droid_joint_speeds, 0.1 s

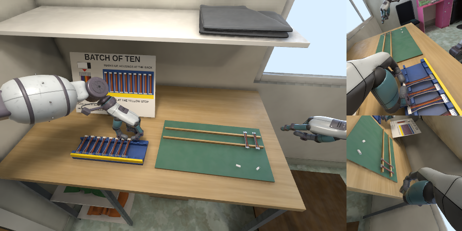R joints 52 93 -55 107 127 -17 -80, 616 -532 90, 41 -10 -91, 57 80 17, 0, tips 44 96 117, 40 136 150, 8 49 80. L joints 101 50 -99 90 122 -61 -61, 645 189 28, -24 2 -97, 2 100 1, 3, tips 24 -40 133, 27 -73 135, 9 -56 78. Torso joints 469. Base. Head 0 46. Camera 203 0 631, 70 0 -72, 0 -100 0

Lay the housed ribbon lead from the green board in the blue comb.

[0.00, -0.01, 0.00, -0.01, -0.01, -0.01, 0.01, 1.00, 0.000, 0.000, 0.000, 0.000, 0.000, 0.000, 0.000, 0.000, 0.000, 0.00, -0.01, 0.00, -0.01, 0.00, 0.00, 0.00, 1.00, -0.005, 0.014, 0.007, 0.000, 0.000, 0.000, 0.000, 0.000, 0.000, 0.000, 0.000, 0.000, 0.00, 0.00, 0.00]
